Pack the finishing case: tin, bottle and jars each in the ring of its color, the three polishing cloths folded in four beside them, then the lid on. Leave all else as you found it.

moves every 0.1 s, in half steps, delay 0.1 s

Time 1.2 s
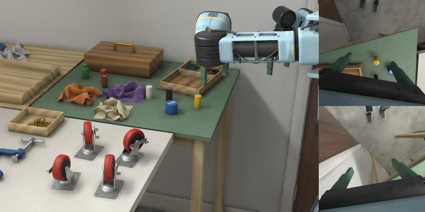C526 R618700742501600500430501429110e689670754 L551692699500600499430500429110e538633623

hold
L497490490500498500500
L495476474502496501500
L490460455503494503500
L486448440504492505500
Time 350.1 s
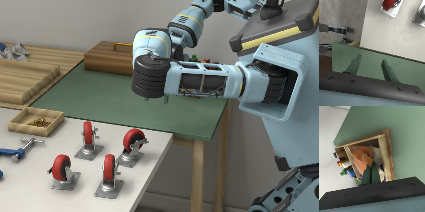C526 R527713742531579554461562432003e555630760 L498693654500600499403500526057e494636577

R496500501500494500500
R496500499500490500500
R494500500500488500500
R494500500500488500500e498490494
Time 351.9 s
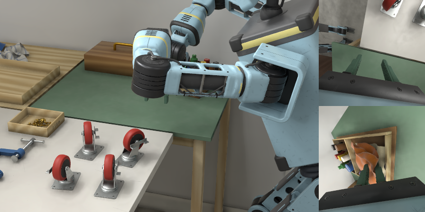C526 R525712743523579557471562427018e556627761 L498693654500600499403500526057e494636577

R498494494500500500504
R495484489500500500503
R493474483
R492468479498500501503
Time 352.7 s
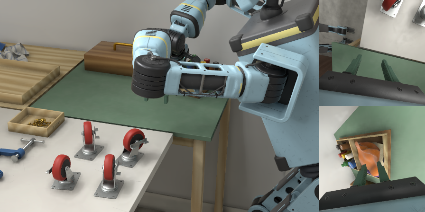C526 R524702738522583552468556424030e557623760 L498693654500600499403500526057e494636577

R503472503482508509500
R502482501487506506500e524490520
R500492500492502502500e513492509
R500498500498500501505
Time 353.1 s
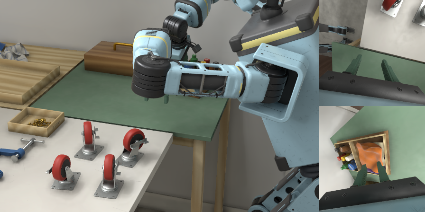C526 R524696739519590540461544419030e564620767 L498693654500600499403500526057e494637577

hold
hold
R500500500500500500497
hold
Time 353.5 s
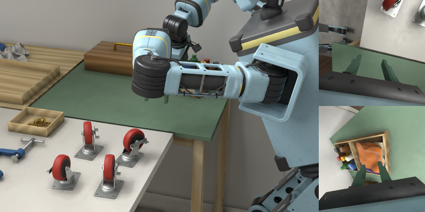C526 R524696739519590540461544419033e565619767 L498693654500600499403500526057e494637577

hold
R504504501493502496500
R509508504483504492504
R514512505477508490500
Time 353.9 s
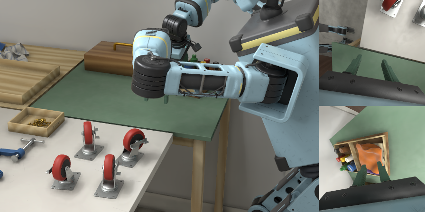C526 R525697739521591536461542418033e565620768 L498693654500600500403500526057e494637577

R518514504472510489503
R519514503472510487500
R519514501469508486500
R517514502469508486500
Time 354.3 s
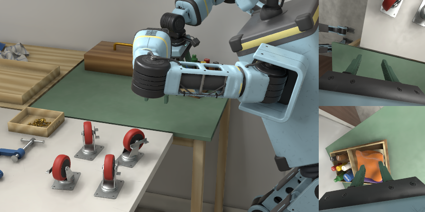C526 R529700740532594515459528413039e570625775 L498693654500600500403500526057e494637577

R518514504469510486505
R519516503470510488500
R518520504470508489500
R514530505474506495500e522526519
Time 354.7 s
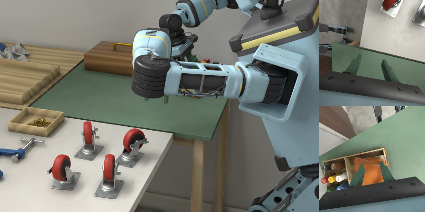C526 R533703740541591490454511412044e575632780 L498693654500600500403500526057e494637577

R510542506479504499500
R508550506
R506552507496500501500
R504538505
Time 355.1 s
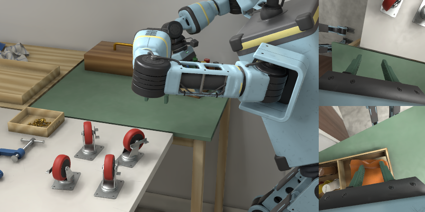C526 R535713741542588478452501412044e578639784 L498693654500600499403500526057e494636577

R503526503
R501514502
hold
hold
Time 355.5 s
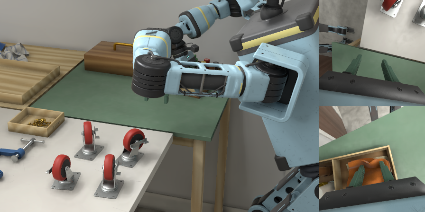C526 R535717742541588477452500412044e578642784 L498693654500600500403500526057e494636577

R501492502
R501478502
R495462504
R489452505501500502503e501472498
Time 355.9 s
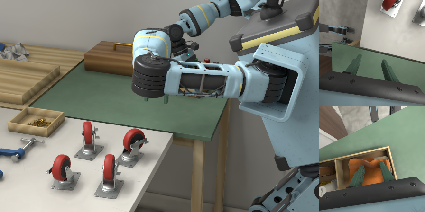C526 R535714742542588478452500412044e579641784 L498693654500600499403500526057e494636577

R479458514503500503500
R466468522504500505500
R459474526504500505500
R458480528504500507503
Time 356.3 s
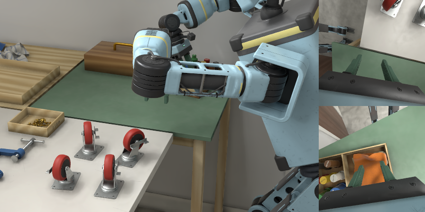C526 R530705746539590479452500412047e578636783 L498693654500600499403500526057e494636577

R455490527504500507500
R455502527504500505500
R463520525504500505500
R472534520e480512489
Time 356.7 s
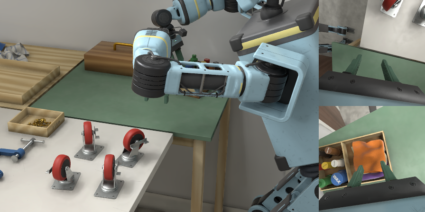C526 R520704752535592481452500412050e574636781 L498693654500600499403500526057e494636577

R484546511e485518492
R497550503501500502500e493520498
R502540501
R502528501
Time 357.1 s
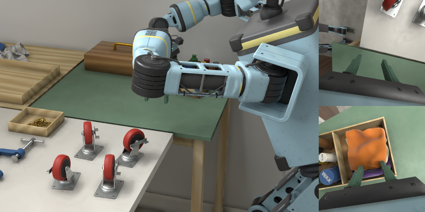C526 R517714754533593482452500412050e571640779 L498693654500600499403500526057e494636577

R500514500
hold
hold
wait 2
R500478500501500502500
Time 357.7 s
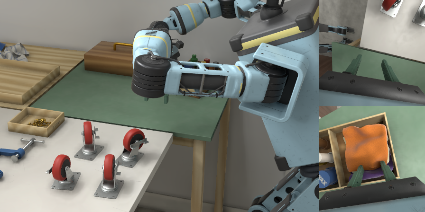C526 R518716754533593482452500412050e571642779 L498693654500600499403500526057e494636577

R496454501501500504500
R487432506504498507500
R474420511508498512500
R453424519509496518500e495456489
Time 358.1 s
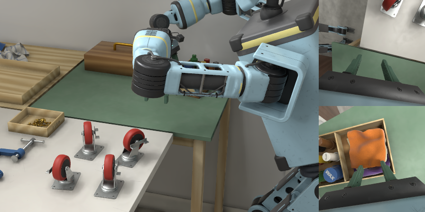C526 R516708755530594484453500412050e573638780 L498693654500600499403500526057e494636577

R435436526510492522500
R423442529513492525500
R422446532514492529500
R428458540514492529500
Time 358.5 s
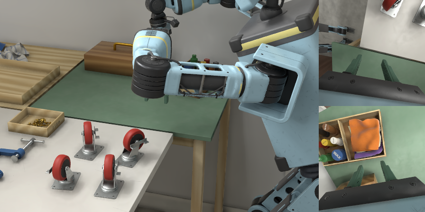C526 R503692760515599493457500410050e570630776 L498693654500600499403500526057e494637577

R437468550514494529500e498488494
R441478557513494532500e502492501
R445482563513494532500e508498506
R447486564513494532500e513502509
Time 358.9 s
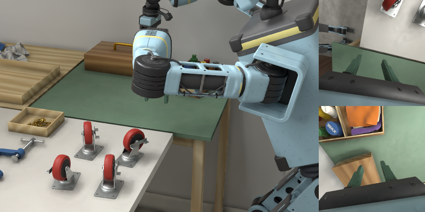C526 R488684770492600503462500408050e569627775 L498693654500600499403500526057e494636577

R449488564513496532503e511504509
R452492567511496532500
R454498568511496532505
R460506573513496532500
